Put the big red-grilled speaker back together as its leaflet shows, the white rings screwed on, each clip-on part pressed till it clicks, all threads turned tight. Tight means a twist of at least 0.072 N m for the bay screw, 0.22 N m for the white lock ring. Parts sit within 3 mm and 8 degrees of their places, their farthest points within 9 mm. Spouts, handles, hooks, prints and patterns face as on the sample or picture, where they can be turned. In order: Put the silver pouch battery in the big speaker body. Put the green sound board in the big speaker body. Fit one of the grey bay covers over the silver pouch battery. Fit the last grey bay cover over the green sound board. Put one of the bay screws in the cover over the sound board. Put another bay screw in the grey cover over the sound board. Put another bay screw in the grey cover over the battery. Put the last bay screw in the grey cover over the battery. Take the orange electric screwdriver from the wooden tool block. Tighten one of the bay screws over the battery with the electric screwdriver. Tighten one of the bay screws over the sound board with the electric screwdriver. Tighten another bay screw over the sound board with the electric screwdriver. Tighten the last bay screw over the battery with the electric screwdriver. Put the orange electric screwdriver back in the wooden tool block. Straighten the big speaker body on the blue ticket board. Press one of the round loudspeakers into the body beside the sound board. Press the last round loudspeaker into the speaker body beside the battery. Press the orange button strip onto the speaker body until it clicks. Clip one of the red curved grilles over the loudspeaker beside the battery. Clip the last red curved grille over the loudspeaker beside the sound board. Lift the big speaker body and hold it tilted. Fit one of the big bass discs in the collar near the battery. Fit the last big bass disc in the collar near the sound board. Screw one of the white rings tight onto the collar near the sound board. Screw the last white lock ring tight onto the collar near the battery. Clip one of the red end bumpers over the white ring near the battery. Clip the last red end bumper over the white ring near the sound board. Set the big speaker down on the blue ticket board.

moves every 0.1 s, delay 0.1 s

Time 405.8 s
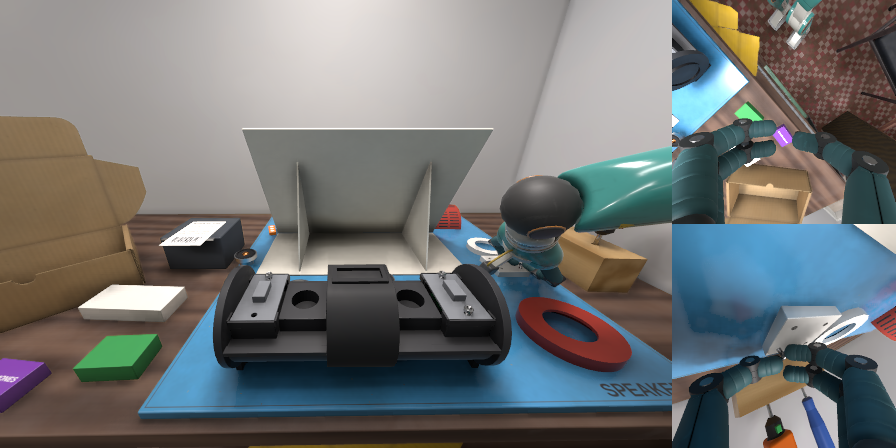C523 R592558347553566553458466584000t500490629i512509631m488506630e616489276 L429518276500600501433500426015t500517629i512485631m488485631e371460229 E491523

R501498501t500496500i500505500m500505500
R501495501t500496500i500505499m500507500
R502492502t500496501i500504500m500506501
R503491502
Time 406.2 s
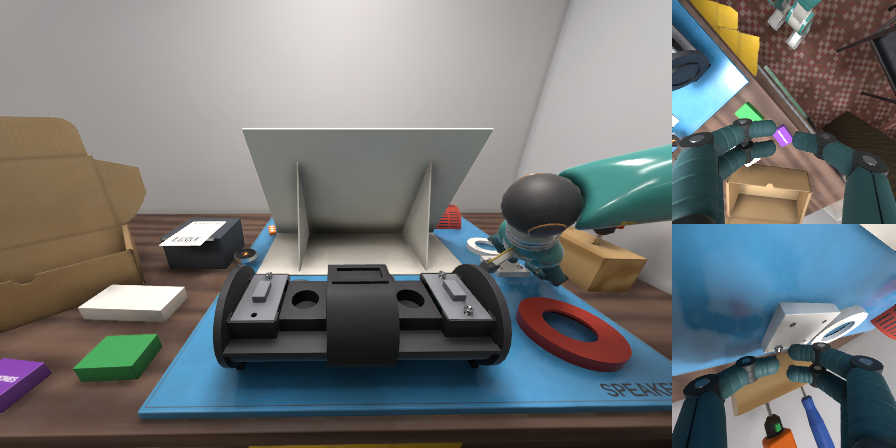C523 R592557347553566553458466584010t500486629i512514630m488512629e617488276 L429518276500600501433500426015t500517629i512485631m488485631e371460229 E491523

R502492502
R501493502
hold
hold
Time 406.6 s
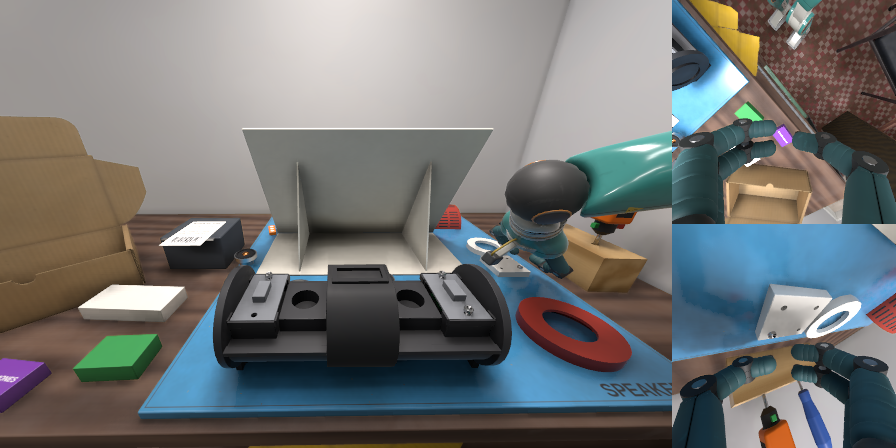C523 R593554348553566553458466584014t500484630i512515631m488515630e618487276 L429518276500600501433500426015t500517629i512485631m488485631e371460229 E491523

R500500500
hold
R500500500501501501500
R501500499502504503500
R501500497504507507500
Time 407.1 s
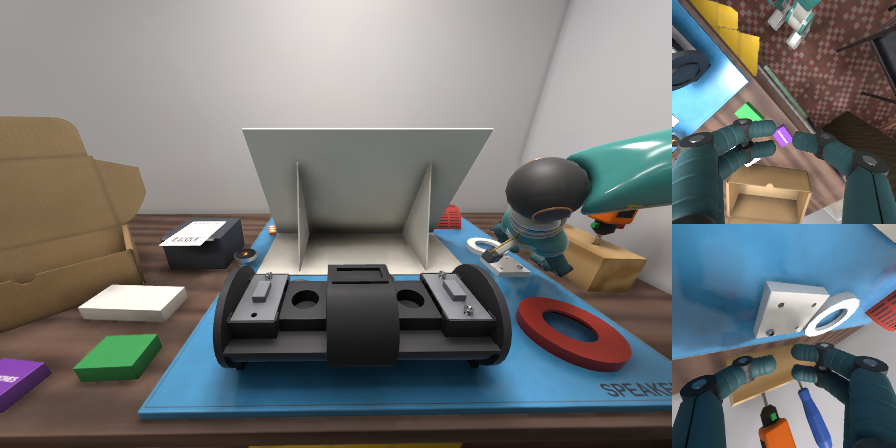C523 R593554348553566553461464585014t500484630i512515631m488515630e618487276 L429518276500600501433500426015t500517629i512485631m488485631e371460229 E491523

R502500495508514513500
R502500493511520518500
R502499492513524521500
R502499491514526523500
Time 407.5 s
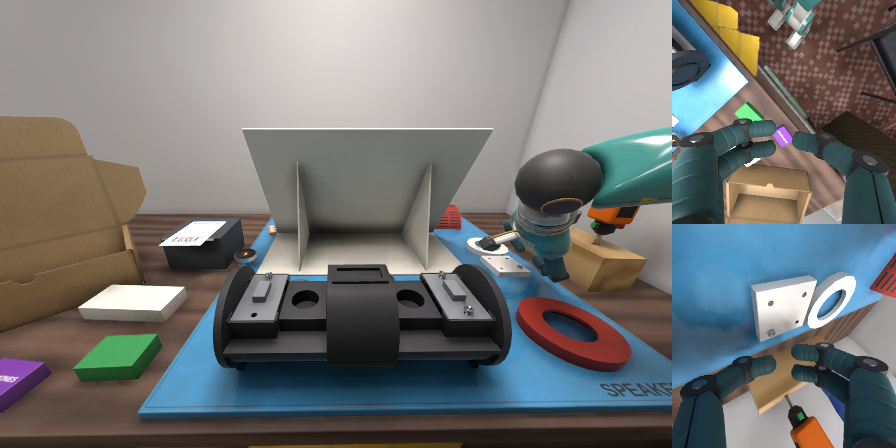C523 R594554345550571549496445584014t500484630i512515631m488515630e621488273 L429518276500600501433500426015t500517629i512485631m488485631e371460229 E491523

R502500490513527522500
R502500490512528522500
R502500491512529521500
R502499492512530520500
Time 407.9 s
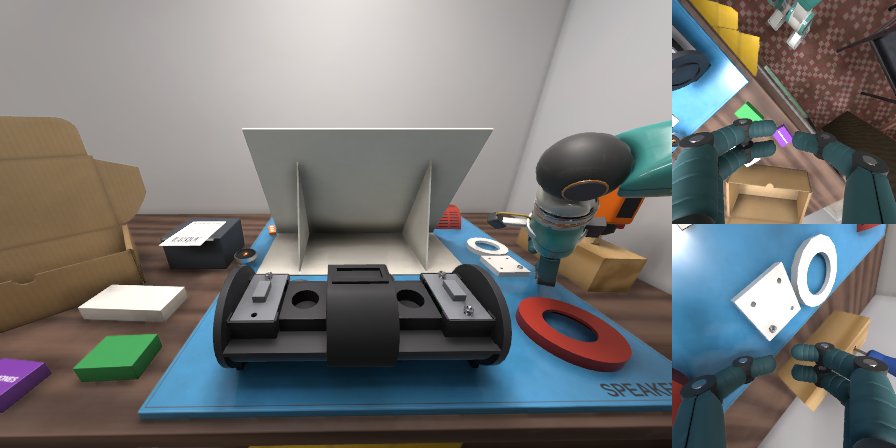C523 R595553341545578544543438566014t500484630i512515631m488515630e624489269 L429518276500600501433500426015t500517629i512485631m488485631e371460229 E491523

R502500492511530520500
R502500492511530520500
R502500493510531519500
R502500494509531518500
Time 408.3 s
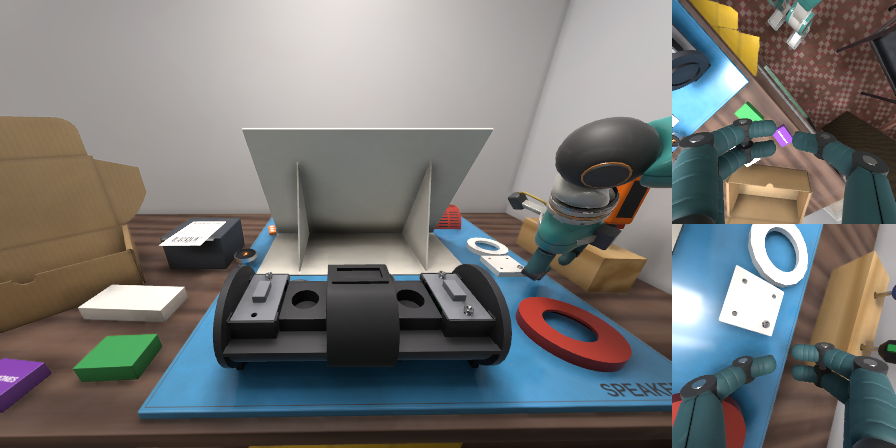C523 R596553337538584538585452520014t500484630i512515631m488515630e627492264 L429518276500600501433500426015t500517629i512485631m488485631e371460229 E491523

R501500495508532517500
R500500497508533517500
R499500498508533517500
R500500499507533516500
